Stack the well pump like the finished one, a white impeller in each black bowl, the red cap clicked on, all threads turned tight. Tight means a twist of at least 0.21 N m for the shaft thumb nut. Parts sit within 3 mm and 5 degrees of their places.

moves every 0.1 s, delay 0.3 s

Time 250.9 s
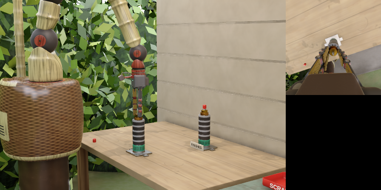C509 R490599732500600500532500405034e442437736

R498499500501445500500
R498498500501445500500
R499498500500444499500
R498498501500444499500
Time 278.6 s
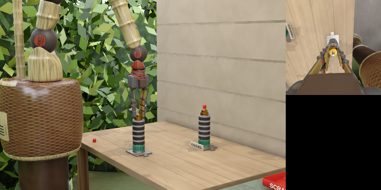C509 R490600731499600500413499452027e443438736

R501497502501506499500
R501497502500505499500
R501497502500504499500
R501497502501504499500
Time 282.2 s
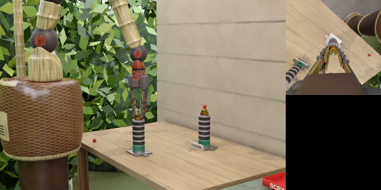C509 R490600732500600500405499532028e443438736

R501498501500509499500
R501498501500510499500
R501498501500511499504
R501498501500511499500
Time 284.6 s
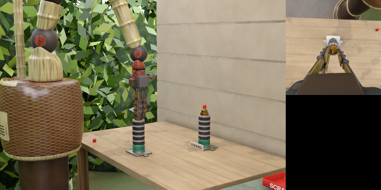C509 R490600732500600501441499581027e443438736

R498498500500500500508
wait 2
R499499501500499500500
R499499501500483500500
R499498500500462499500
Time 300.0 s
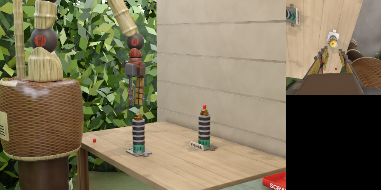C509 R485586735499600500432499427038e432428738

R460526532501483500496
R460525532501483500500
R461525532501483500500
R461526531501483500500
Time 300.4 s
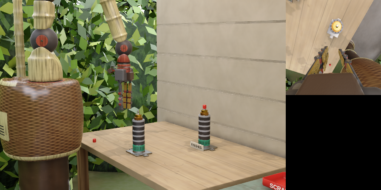C509 R470595749500600500451499413038e430429745

R461526531501483500500
R460526532501483500500
R461526532501483500500
R463528531501483500500
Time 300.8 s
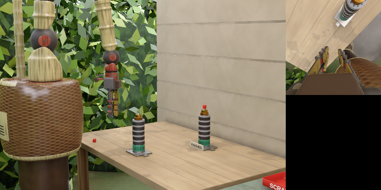C509 R454607763500600499475499403034e432435755

R465530528500484500500
R471531523501487499500
R478530518501491499500
R488524511501495500500
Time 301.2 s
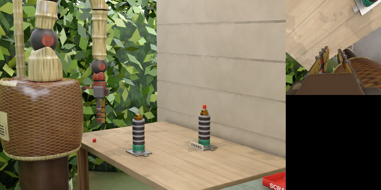C509 R438620777500600500500500400034e433445772

R496517504
R501508500
hold
hold
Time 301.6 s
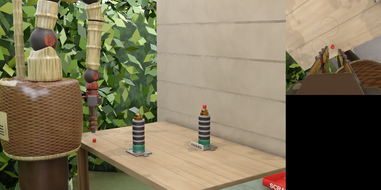C509 R430632784500600499512499401034e430457784

hold
hold
hold
R500499499
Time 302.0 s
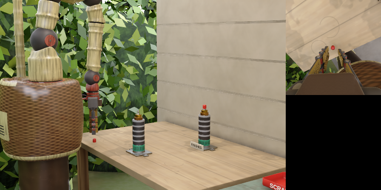C509 R430633784500600500512500401034e430460785

hold
R500499498
R500499497
hold
Re496500494
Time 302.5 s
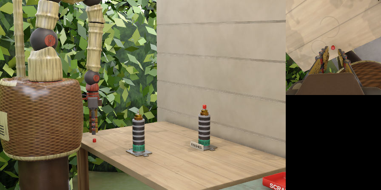C509 R430633784500600500512500401034e430460785

hold
hold
hold
hold
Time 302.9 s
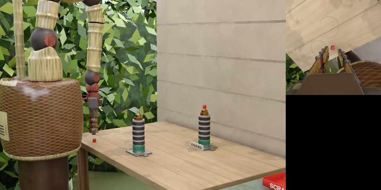C509 R430633784500600500511500401034e430460784

hold
R500506500
R500514500
R500519500
R500520500
R499516499
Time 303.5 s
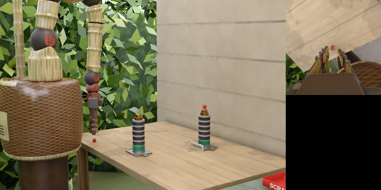C509 R430634784500600500511500401034e430461784

R500509499
hold
hold
R499499498501500500475
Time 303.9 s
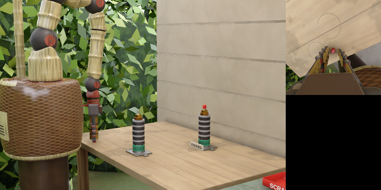C509 R430643784500600499511499401034e434470788

hold
R500499499
hold
hold
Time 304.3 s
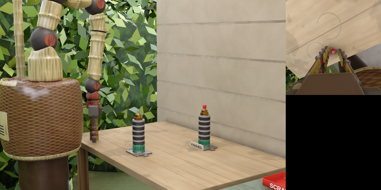C509 R430644784500600500511500401034e434471787

hold
hold
hold
hold
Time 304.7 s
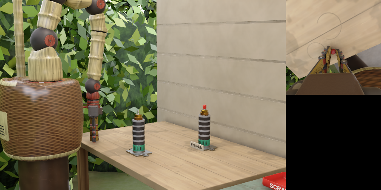C509 R430644784500600500511500401017e434471787

hold
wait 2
R501490498
R504480495
R512469488
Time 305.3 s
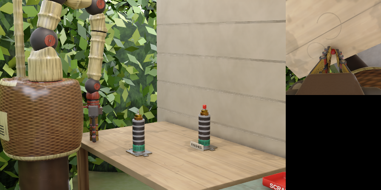C509 R430644784500600500511500401016e434471787

R521461481
R529459475
R533462472
R535465471
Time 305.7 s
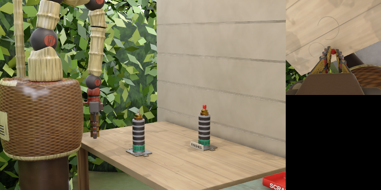C509 R433636782500600501512501401016e434463782

R535466471
R532469474
R528472478
R525475480
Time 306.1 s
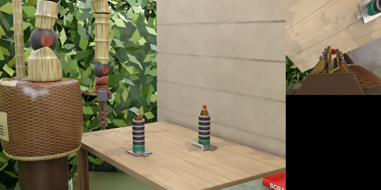C509 R445620771501600501512501401016e438447767

R519480483
R514486487
R513488490
R512488491
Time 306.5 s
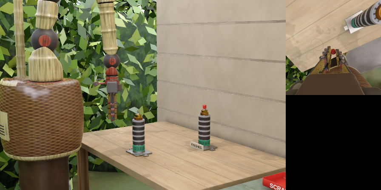C509 R458609761500600501511501401016e437437755

R510488490
R514484486
R524476478
R533471472
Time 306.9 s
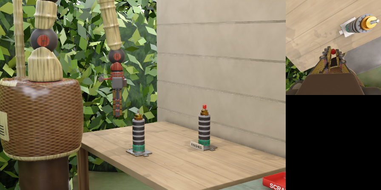C509 R464603756500600500511500401016e435434751

R538470469
R538474468
R535481470
R529488474
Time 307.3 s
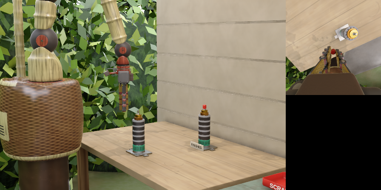C509 R474594747500600501512501401016e432429744

R521493482
R511497490
R503498497
hold
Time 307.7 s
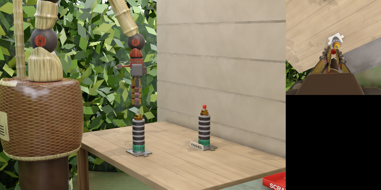C509 R489586734500600501511501401016e434428738

hold
hold
hold
hold
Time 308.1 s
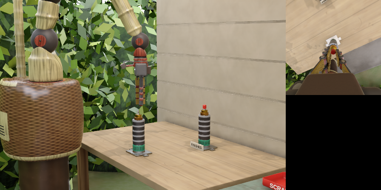C509 R492586731500600500511500401016e435429737

hold
hold
R497498502
hold
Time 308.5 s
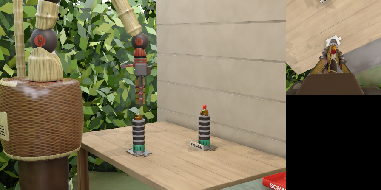C509 R492586731500600500511500401016e435429737

hold
hold
hold
hold
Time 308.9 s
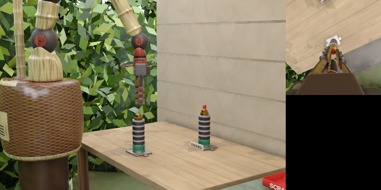C509 R492586732500600500511500401016e435429737

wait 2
R494501500
R491504499
R491507498
R495509499
R497509500
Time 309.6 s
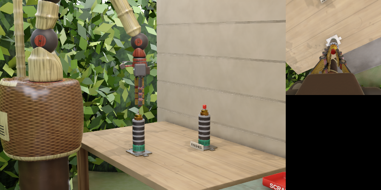C509 R491587732500600500511500401016e435429737

R499507500
R499505500
R498503500
R498501500
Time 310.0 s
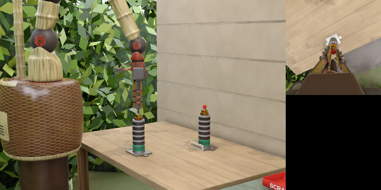C509 R489591731500600500511500401016e437431736

hold
hold
hold
R499502501
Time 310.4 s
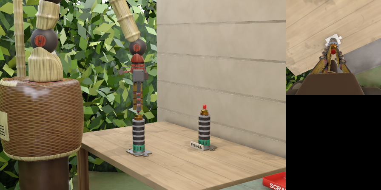C509 R489593731500600500511500401016e438432736

R498506501
R498507500
R498507500
R498508500
hold
